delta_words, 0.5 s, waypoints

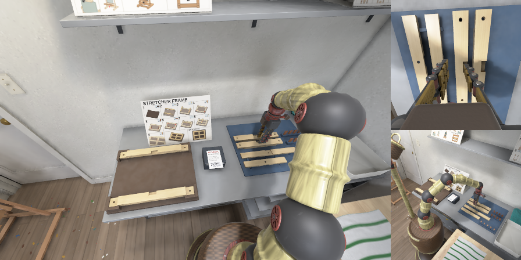R 397 706 562, -1 100 -1, -13 1 99, 35. Base. Camera 1615, 0 75 66, 100 0 0

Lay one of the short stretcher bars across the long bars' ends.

R right 21 down 41 away 11 tipright 1 B500500500
